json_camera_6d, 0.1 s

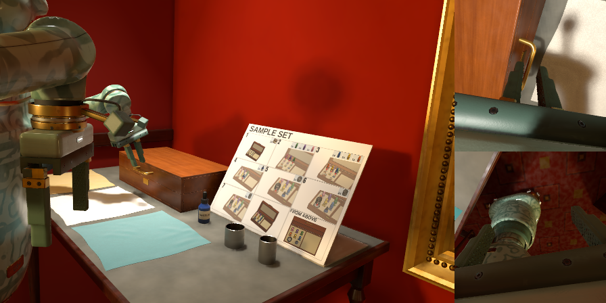R -219 88 491, -5 98 19, 1 19 -98, 110. L -291 30 1199, 23 90 37, -69 42 -59, 20. Base. Camera 1200, 5 -98 -19
{"right": {"position": [-0.219, 0.088, 0.491], "rotation": [0.999, 0.048, 0.019, 0.010, 0.194, -0.981], "gripper": 0.110}, "left": {"position": [-0.291, 0.030, 1.199], "rotation": [0.683, 0.124, -0.720, -0.694, 0.418, -0.586], "gripper": 0.020}, "base": [0.000, 0.000, 0.000]}

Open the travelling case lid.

{"right": {"position": [-0.219, 0.088, 0.491], "rotation": [0.999, 0.048, 0.019, 0.010, 0.194, -0.981], "gripper": 0.110}, "left": {"position": [-0.305, 0.030, 1.211], "rotation": [0.656, 0.163, -0.737, -0.725, 0.407, -0.555], "gripper": 0.020}, "base": [0.000, 0.000, 0.000]}
